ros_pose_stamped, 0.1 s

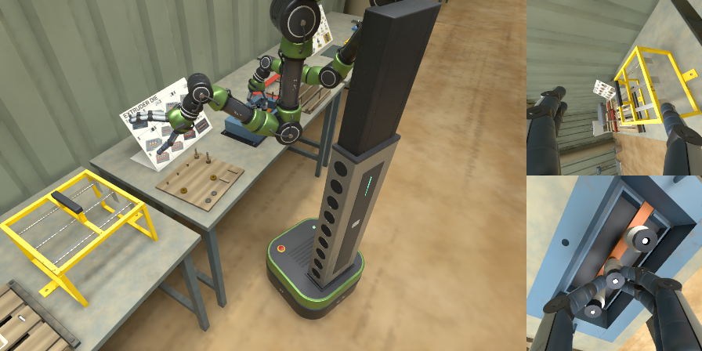R 588 -18 968, -4 -5 -100, -51 -86 6, 17, tips 0 -18 144, 12 16 145, -12 15 146. L 260 665 1246, 36 87 -34, -13 -32 -94, 126, tips 0 75 145, 12 -74 147, -12 -74 147. Base. Camera -624 867 1846, 58 -44 -68, -60 -80 1
right_pose: {position: {x: 0.5884, y: -0.0178, z: 0.9679}, orientation: {x: 0.963, y: -0.266, z: -0.011, w: 0.030}}
right_gripper: {position: 0.0166}
right_thumb: {thumb_x: 0.0000, thumb_y: -0.0179, thumb_z: 0.1439}
right_index: {index_x: 0.0115, index_y: 0.0164, index_z: 0.1454}
right_middle: {middle_x: -0.0115, middle_y: 0.0153, middle_z: 0.1458}
left_pose: {position: {x: 0.2601, y: 0.6646, z: 1.2456}, orientation: {x: -0.804, y: 0.158, z: -0.112, w: 0.563}}
left_gripper: {position: 0.1261}
left_thumb: {thumb_x: 0.0000, thumb_y: 0.0752, thumb_z: 0.1454}
left_index: {index_x: 0.0115, index_y: -0.0741, index_z: 0.1465}
left_middle: {middle_x: -0.0115, middle_y: -0.0741, middle_z: 0.1465}
base: {forward: 0.0000, left: 0.0000, turn_left: 0.000}

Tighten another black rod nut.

right_pose: {position: {x: 0.5896, y: -0.0179, z: 0.9681}, orientation: {x: 0.879, y: -0.477, z: -0.010, w: 0.021}}
right_gripper: {position: 0.0016}
right_thumb: {thumb_x: 0.0000, thumb_y: -0.0075, thumb_z: 0.1401}
right_index: {index_x: 0.0115, index_y: 0.0105, index_z: 0.1435}
right_middle: {middle_x: -0.0115, middle_y: 0.0070, middle_z: 0.1428}
left_pose: {position: {x: 0.2604, y: 0.6643, z: 1.2457}, orientation: {x: -0.803, y: 0.158, z: -0.112, w: 0.564}}
base: {forward: 0.0001, left: -0.0001, turn_left: 0.000}
